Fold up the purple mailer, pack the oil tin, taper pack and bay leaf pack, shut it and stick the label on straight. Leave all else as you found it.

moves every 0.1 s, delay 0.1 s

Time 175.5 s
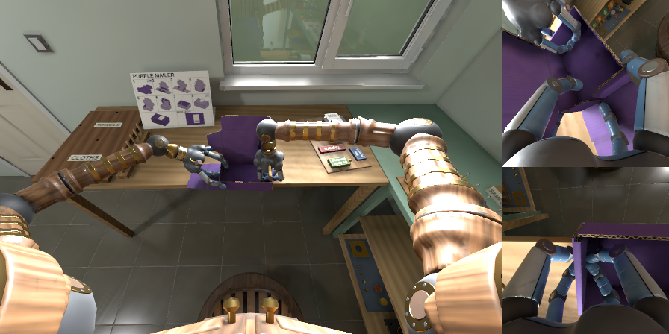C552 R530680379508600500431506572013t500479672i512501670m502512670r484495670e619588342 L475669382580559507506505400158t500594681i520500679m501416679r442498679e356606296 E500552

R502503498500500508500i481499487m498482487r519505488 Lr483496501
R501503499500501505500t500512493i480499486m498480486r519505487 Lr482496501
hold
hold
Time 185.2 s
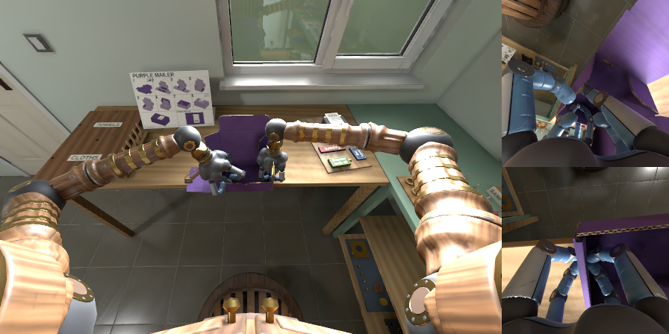C552 R530680379500600500434500575012t500481671i513501670m504512669r488495669e624590338 L483664364539592505410537522014t500499679i534500632m500466632r466500632e365607308 E500552

L478478499502494492500
L470487494502495489500t500501501e472504452
L464494490503495487500e472509439
L462497491503495486500e478520432
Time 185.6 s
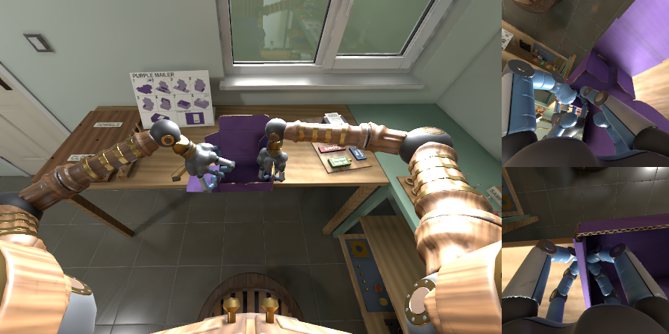C552 R530680379500600500434500575012t500481671i513501670m504512669r488495669e624590338 L472655363550586512414548516014t500499679i534500632m500466632r466500632e354609287 E500552

L463498495503497486500e488524436
L467497505503500486500e497520454
L474495520502506487500
L478493534503511488500
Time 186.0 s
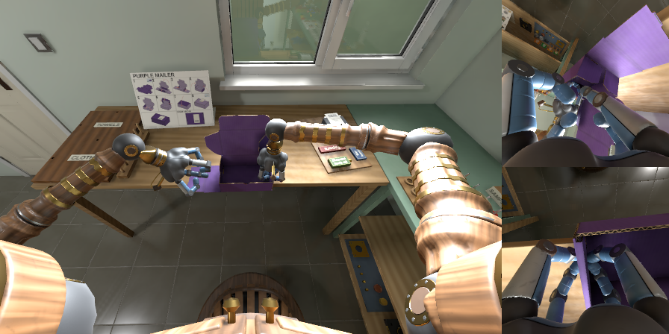C552 R530680379500600500434500575012t500481671i513501670m504512669r488495669e625591339 L457653364567572517426565517014t500500679i534500632m500466632r466500632e351618268 E500552

L481492545505514488500
L486492550510515489500e518509539
L492493552517513493500e518507538
L497494550521510495500e519508533
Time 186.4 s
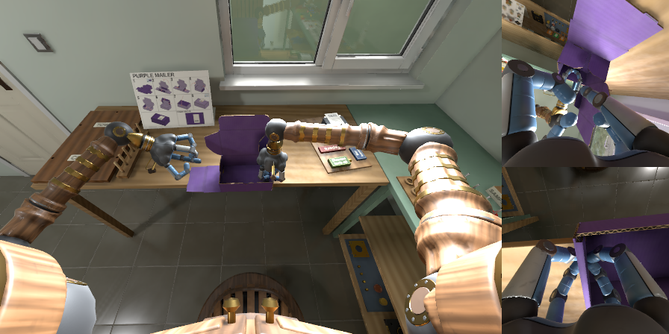C552 R530680379500600500434500575012t500481671i513501670m504512669r488495669e624590338 L450650381580559509442573536014t500500679i534500632m500466632r466500632e356621278 E500552

L500496544521508497500e519508527
L504497536518505498500e516507522
L512498522512503499500e512506515
L519499509506501500500e508504509
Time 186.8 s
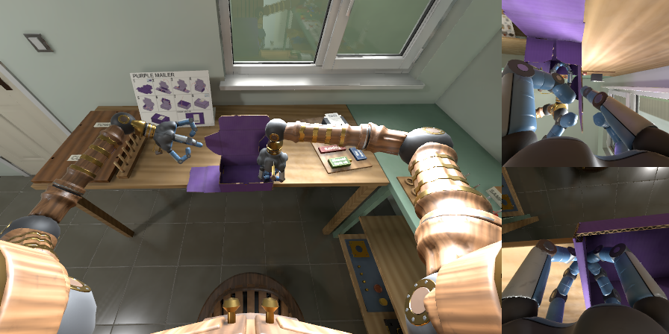C552 R530680379500600500434500575012t500481671i513501670m504512669r488495669e624590338 L449648400585551513454562563014t500500679i534500632m500466632r466500632e364624291 E500552

L525499500e506504505
L524499493e504505500
L516500484e500507491
L509499477501499500500e497508484
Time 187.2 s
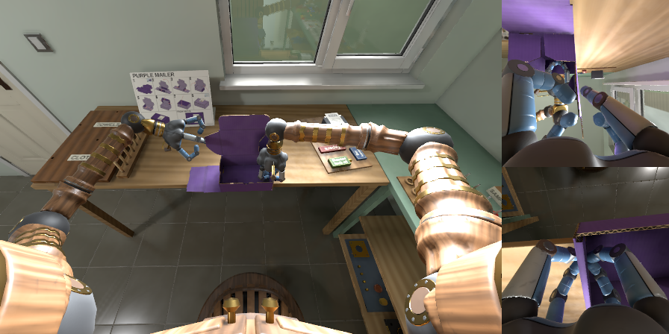C552 R530680379500600500434500575012t500481671i513501670m504512669r488495669e624590338 L459647401585550514454559567014t500500679i534500632m500466632r466500632e366626291 E500552

L507499475t500501500e496508482
L510499475t500501500e498507485
L515499478e500506489
L519499481t500498499
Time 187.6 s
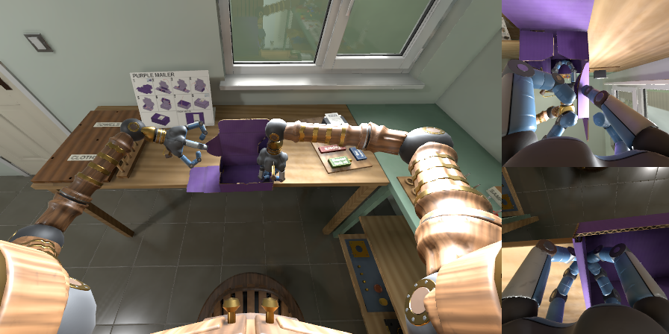C552 R530680379500600500434500575012t500481671i513501670m504512669r488495669e625590338 L463647391585550516453558567017t500503680i534500632m500466632r466500632e365630283 E500552

L519499485t500497498
L516500490t500496498
L509500495t500496498
Lt500496498
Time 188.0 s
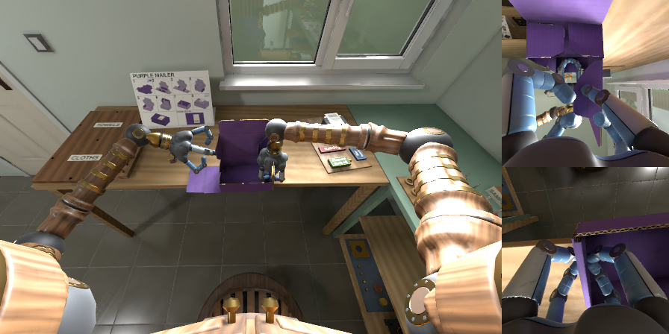C552 R530680379500600500434500575012t500481671i513501670m504512669r488495669e624590338 L469647385585550516454558567016t500502679i534500632m500466632r466500632e365632282 E500552

hold
hold
L493499495494499500500
L483499490487497500500
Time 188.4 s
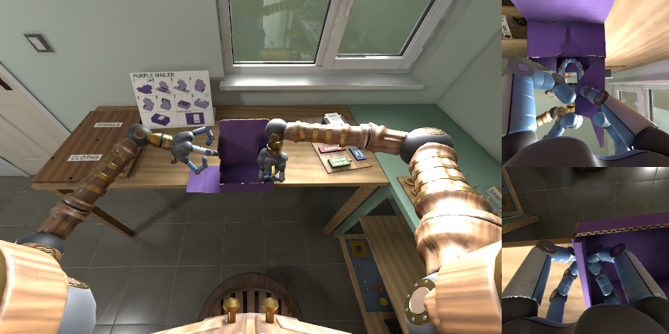C552 R530680379500600500434500575012t500481671i513501670m504512669r488495669e624591338 L469647385585550515454559566014t500500678i534500632m500466632r466500632e365631281 E500552

L474500485482494500500e486487491
L470501480480493500500e484487485
L473505475486492500500e487495474
L478511472493491501500t500501501e491504462
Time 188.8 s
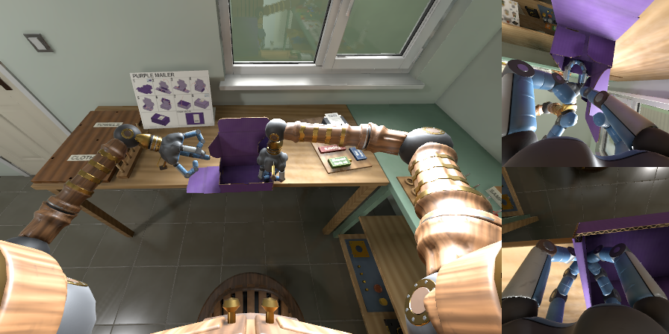C552 R530680379500600500434500575012t500481671i513501670m504512669r488495669e624590338 L457648377584553510448574544013t500498678i534500632m500466632r466500632e358627272 E500552

L480517467496490502500t500502501e487498451
L480520462498488503500e477479445
L483525460499488503500e480478442
L489532462498488502500e496496443
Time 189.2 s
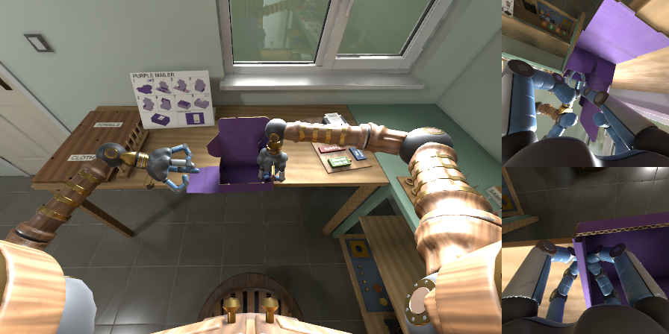C552 R530680379500600500434500575012t500481671i513501670m504512669r488495669e625590338 L448656362580556522440574530014t500500679i534500632m500466632r466500632e351622247 E500552

L495531470498490500500e506507454
L500524479498493500500e503501472
L501514489498496500500e498494489
L501505496
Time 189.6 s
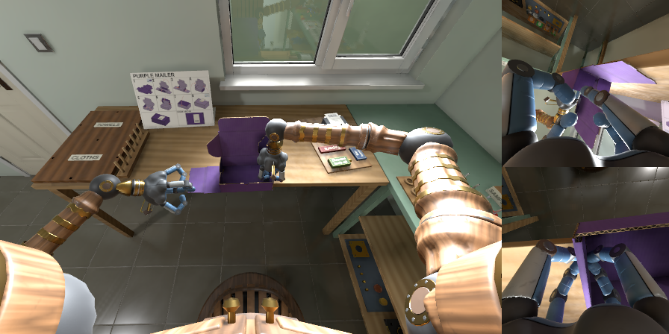C552 R530680379500600500434500575012t500481671i513501670m504512670r488495669e624591339 L445668351576557532436575519015t500500679i534500632m500466632r466500632e353623232 E500552

hold
hold
L500499500500500501500
hold
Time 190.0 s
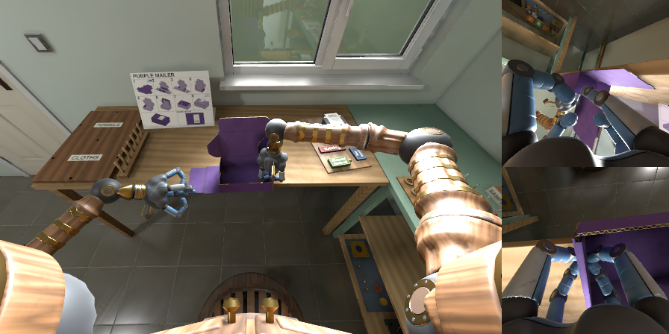C552 R530680379500600500434500575012t500481671i513501670m504512669r488495669e624591339 L445669351576557532436575519015t500500679i534500632m500466632r466500632e352623232 E500552

L501501499500499500500
L500510498499495499500e497495497
L498521497498490498500e493487493
L496533496497485498500e491482491
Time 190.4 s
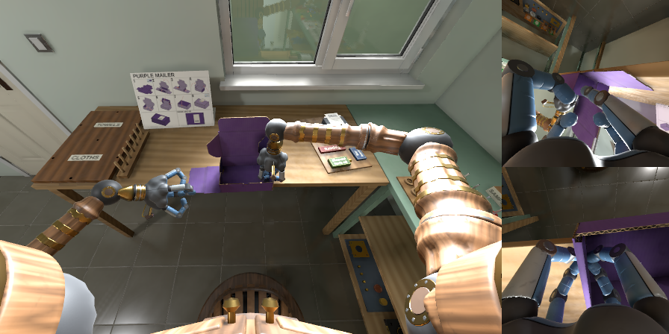C552 R530680379500600500434500575012t500481671i513501670m504512669r488495669e624590339 L445672351574557536436575514015t500500679i534500632m500466632r466500632e351620230 E500552

L495539496497481497500e490480494
L496532499499482497500e492484500
L498521505500485498500e496493505
L501510516502487498500e501505507
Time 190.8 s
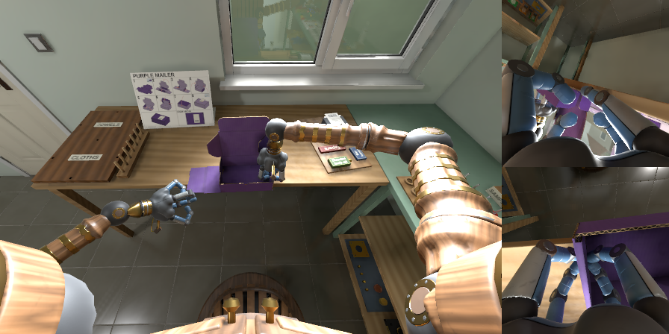C552 R530680379500600500434500575012t500481671i513501670m504512669r488495669e624591339 L443687351566555552438578496015t500500679i534500632m500466632r466500632e348614230 E500552

L502502522503488498500e509519502
L502494518501491498500e511520497
L501485512499494500500e507511498
L500473508495496501500e495492509
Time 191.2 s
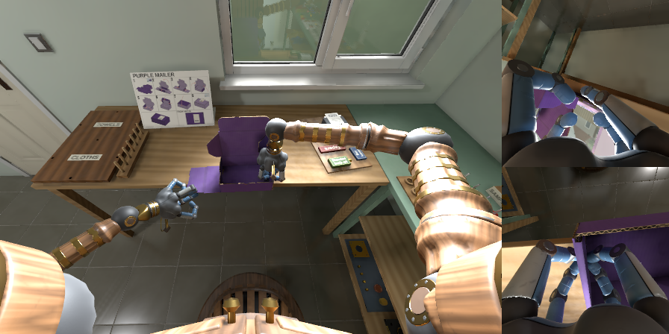C552 R530680379500600500434500575012t500481671i513501670m504512669r488495669e624590339 L443686359559552562442581488015t500500679i534500632m500466632r466500632e350619230 E500552

L500463506491498501500e484475521
L504459506490501501500e482469529
L510458506491503500500e483466534
L518461505493506498500t500498499e485464539
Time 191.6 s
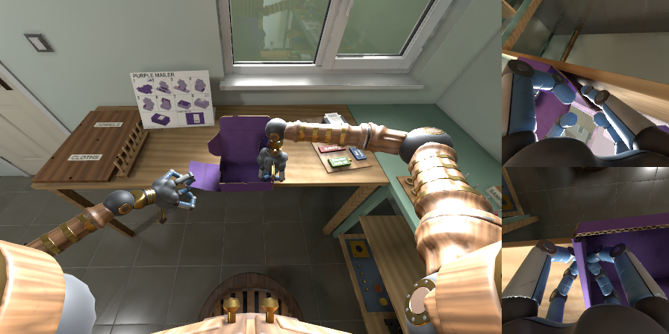C552 R530680379500600500434500575012t500481671i513501670m504512669r488495669e625591339 L444671362557560556441578477016t500502679i534500632m500466632r466500632e343606241 E500552

L524465505495510497500e488465542
L529470506496513495500t500497499
L534475506496514494500
L538482506497515494500t500497498
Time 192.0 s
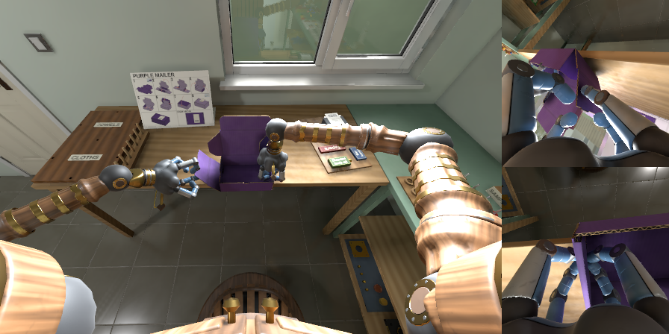C552 R530680379500600500434500575012t500481671i513501670m504512669r488495669e625590339 L455656364568561541442579479015t500501679i534500632m500466632r466500632e340594260 E500552

L540488505497515496500t500499499
L542494504496513501500t500499499
L543501503495511509500
R501507499 L541511501494508518500t500498499e524482572
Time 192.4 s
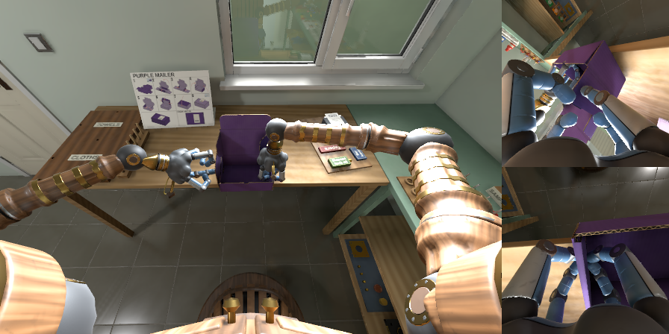C552 R531680379500600500434500575012t500480671i513501670m504512669r488495669e625590338 L472652366575563522439578486012t500497677i534500632m500466632r466500632e346591283 E500552

L540522501494506524500e535496574
Rr516505489 L527527502495504528500t500502501e541499570
L513527502496503529500t500503502e543500561
L505521501497502525500t500504503e538496549
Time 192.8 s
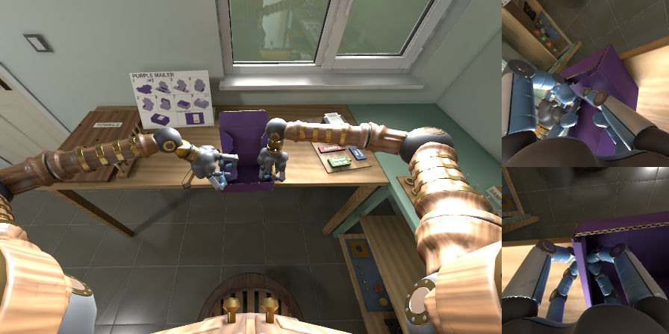C552 R530680379500600500434500575012t500481671i513501670m505512669r488495669e624590338 L484662365549587508414550488011t500497677i534500632m500466632r466500632e361589312 E500552

L501515500498501518500t500505503e530489537
L499508500499500510500t500504502
Lr499500500
L498502500500500501500t500505502
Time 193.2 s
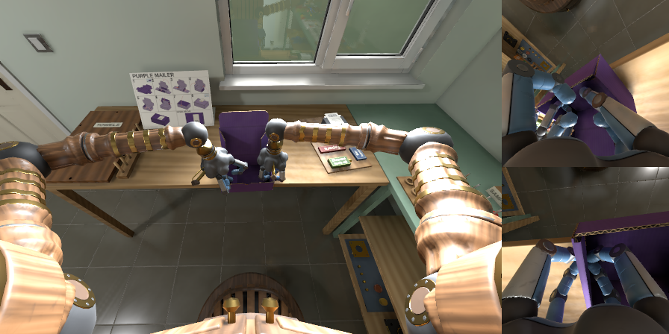C552 R530680379500600500434500575012t500481671i513501670m504512669r488495669e624590338 L484667365529595505405530488011t500497677i534500632m500466632r466500632e368586321 E500552

Lt500506503
Lt500507503
Lt500507504
hold
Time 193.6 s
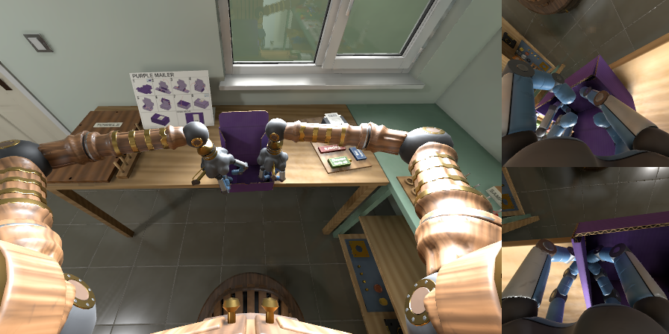C552 R530680379500600500434500575012t500481671i513501670m504512669r488495669e624590338 L484667366529596505405530488013t500499678i534500632m500466632r466500632e369586322 E500552

Lt500506503
hold
hold
L498496500500500498500r500499501
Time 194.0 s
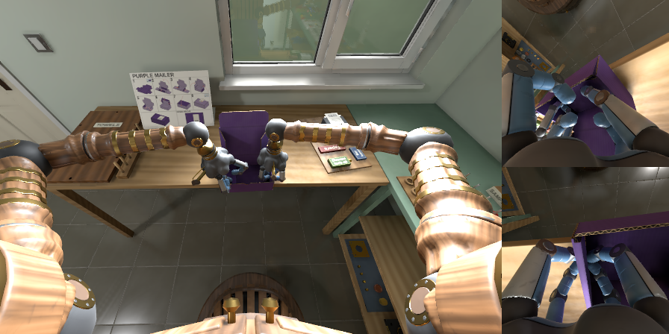C552 R530680379500600500434500575012t500481671i513501670m504512669r488495669e624590338 L484667366529596505405530488015t500501679i534500632m500466632r465500632e369586322 E500552

L498487499500500496500t500504502
L496478499500499493500t500503502
L493471499499497490500
L483469498496494488500
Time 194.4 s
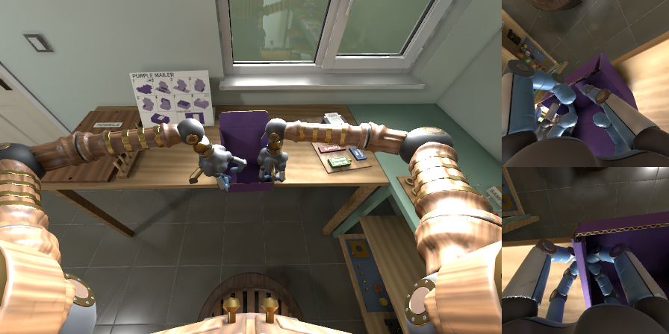C552 R530680379500600500434500575012t500481671i513501670m504512669r488495669e624590338 L483660365537593505408537487018t500504681i534500632m500466632r465499633e363587315 E500552

L471470498493489487500t500499500r500501499e472506460
L461474499490484487500t500496498e471506454
L456478501487480488500
L454485504485477490500t500497498
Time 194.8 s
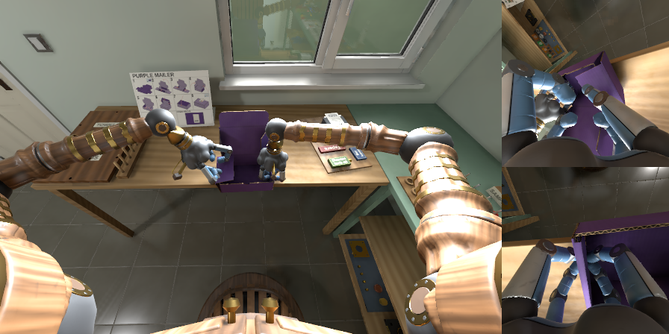C552 R531680379500600500434500575012t500481671i513501670m504512669r488495669e624590338 L470647365553585503421550465016t500502680i534500632m500466632r466500632e350589295 E500552

L455494508483476492500e486506467
L463499508485480494500
L473500506489485496500
L484500503493491498500
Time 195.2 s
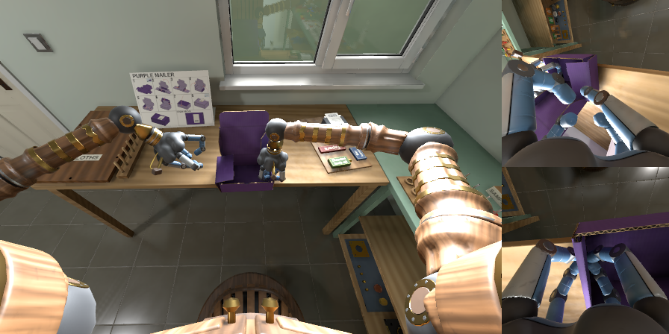C552 R531680379500600500434500575012t500481671i513501670m504512669r488495669e624590338 L454644368560580503442547434014t500500679i534500632m500466632r466500632e346591285 E500552

L494500501497496500500
hold
L501500499
hold
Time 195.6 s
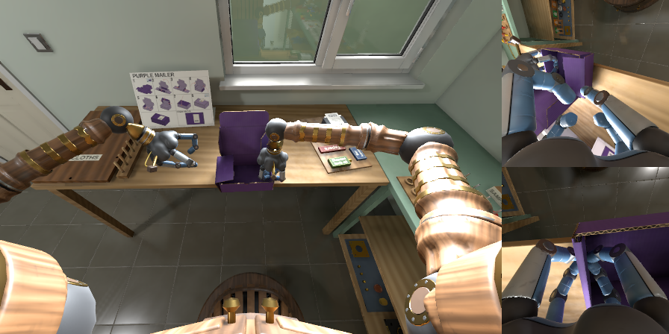C552 R531680379500600500434500575012t500481671i513501670m504512669r488495669e624590338 L450644369562579504449544426014t500500679i534500632m500466632r466500632e345591282 E500552

Lt500507503i502500506m500498506r499500506
Lt500536512i514500528m500486528r487500528
Lt500575510i543500545m500457545r457500545
Lt500586500i563500538m500437538r437500538
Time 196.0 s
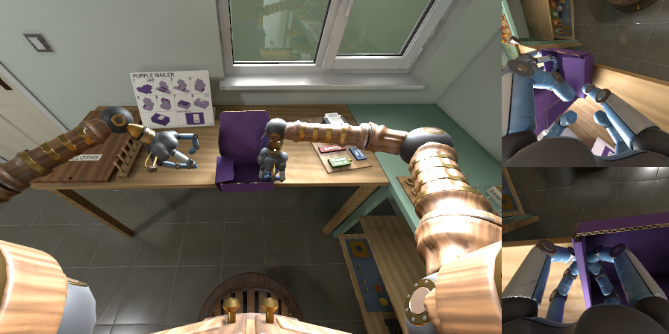C552 R531680379500600500434500575012t500481671i513501670m504512669r488495669e624590338 L450644368562579504449544426046t500524688i542500652m500458652r458500652e345591282 E500552

Lt500566490i558500517m500442517r442500517
hold
Ri480498486m494481487 Lt500517493i514500498m500486498r486499498
Lt500509497
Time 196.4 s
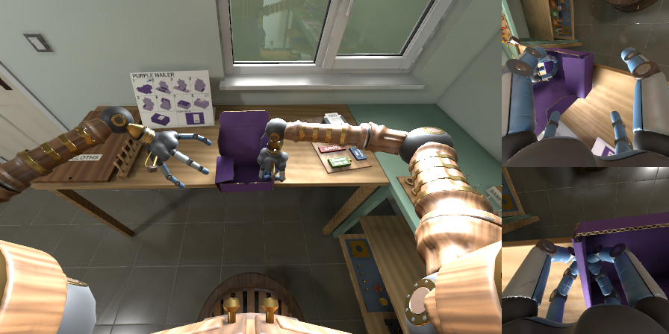C552 R531680379500600500434500575012t500481671i513501670m504512669r488495669e624590338 L450644368561579504449544426190t500604681i607500680m500394680r394500680e345591282 E500552

Rm494482487
Lt500502499
Rm495481487 Lt500497500i496500501m500506501r505500501
Ri481497486m494482487 Lt500473508i482500505m500518505r518500505
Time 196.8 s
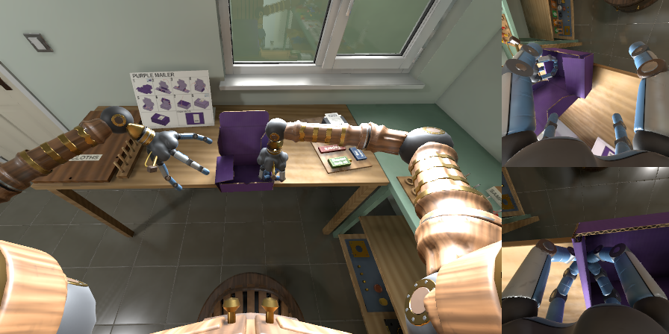C552 R531680379500600500434500575012t500481671i513501670m504512669r488495669e624590338 L450644368561579504449544426195t500611679i609500679m500391679r391500679e345591282 E500552

Ri480498486m495481487 Lt500472508i482500505m500518505r518500505
Lt500472506i482500504m500518504r518500504
Lt500484502i482500503m500518503r518500503
Lt500489500i482500502m500518502r518500502
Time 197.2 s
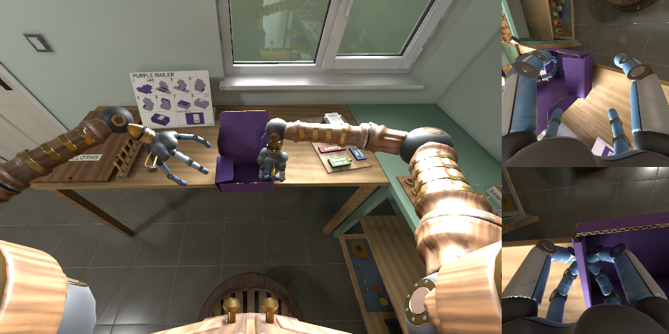C552 R531680379500600500434500575012t500481671i513501670m504512669r488495669e624590338 L450644368562579504449544426152t500582687i591500684m500410684r409500684e345591282 E500552

Lt500492499i482500501m500518501r518500501
Lt500492499i484500500m500517500r517500500
Lt500491498i487500499m500513499r513500499
Lt500489497i490500499m500510499r510500499
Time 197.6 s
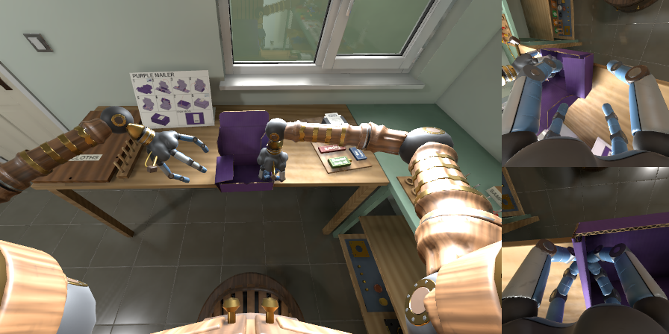C552 R531680379500600500434500575012t500481671i513501670m504512669r488495669e624590338 L450644368562579504449544426113t500567686i567500686m500434686r434500686e345591282 E500552

Lt500489496i492500498m500507498r507500498
Lt500489496i494500498m500506498r506500498
Lt500490495i494500498m500505498r505500498
L502503501t500490497i486500495m500513495r513500495
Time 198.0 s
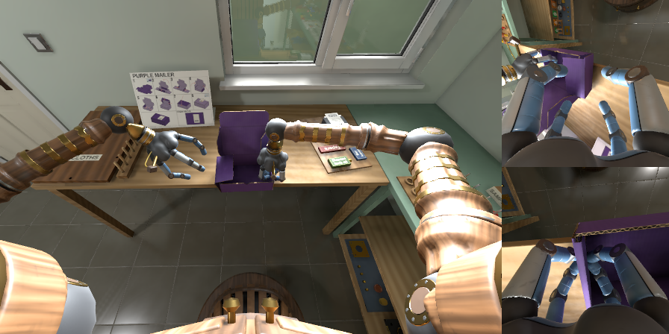C552 R531680379500600500434500575012t500481671i513501670m504512669r488495669e624590338 L450644368562579504449544426088t500552682i557500684m500444683r444500683e345591282 E500552

L503510505500500498500
L505518510500501497500
L507524513500501496500e510520510
L509526512501500496500e510519509
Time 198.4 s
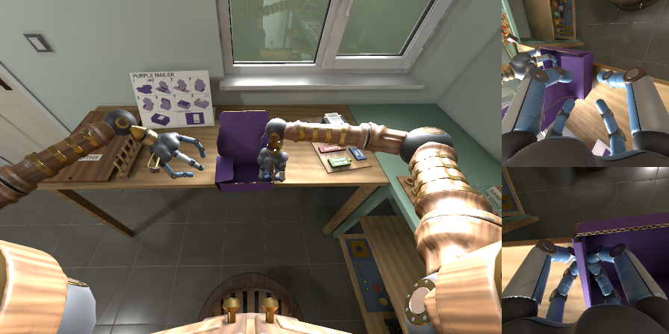C552 R531680379500600500434500575012t500481671i513501670m504512669r488495669e624590338 L451650372564577503449545427068t500544679i544500679m500456679r455500679e348598284 E500552

L512525508
L516522505501500499500
L518519502
L519515500500499502500
